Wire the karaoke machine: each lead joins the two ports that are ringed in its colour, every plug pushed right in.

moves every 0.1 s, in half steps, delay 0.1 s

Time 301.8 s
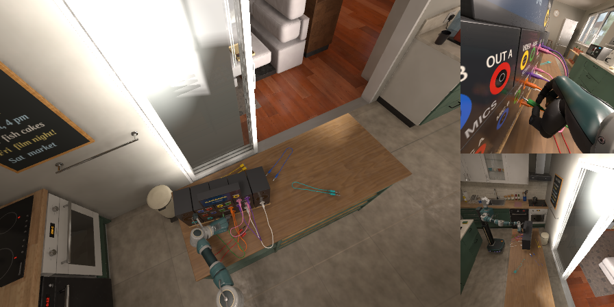C558 R449815333515587547593472524001t519535606i519555608m506545563r490544555l478542551e466765237

R498496501498498501500
R497496504497498499500
R496496504
R496498504
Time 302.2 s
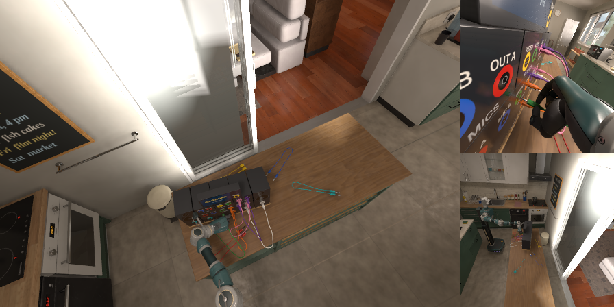C558 R449815334514588546593472525001t518534606i519555608m506545563r490544555l478542551e465765237

R497498504
R497498504
R495498503
R496498502
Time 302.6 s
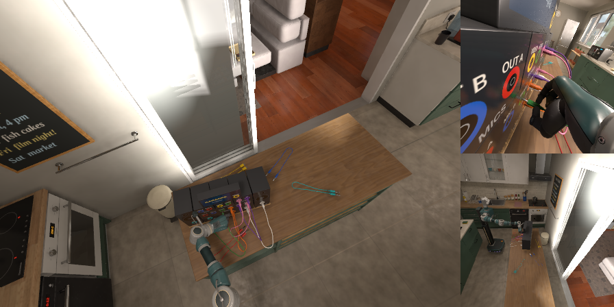C558 R449815336514588546593472525001t518535606i519555608m506545563r490544555l478542551e461765236

R498496501
R498492501498500501500
R498490501497500499500
R496490500497498499500t501507497i502492495
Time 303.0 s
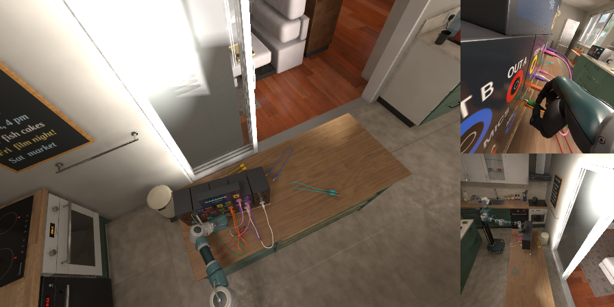C558 R449814337514588545593472525001t517535606i519556608m506545563r490544555l478542551e459766236

R496492500497498499500t502509496i502490494
R497492499497500499500t502510495i502489493
R498500496502500499500t502512494i502488492
hold
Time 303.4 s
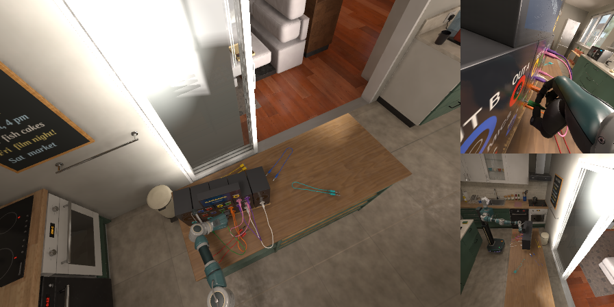C558 R449813338515589543593472526001t517535606i522556609m506545563r490544555l478542551e456765236

Ri498486490
Rt503511494i499486490
hold
hold
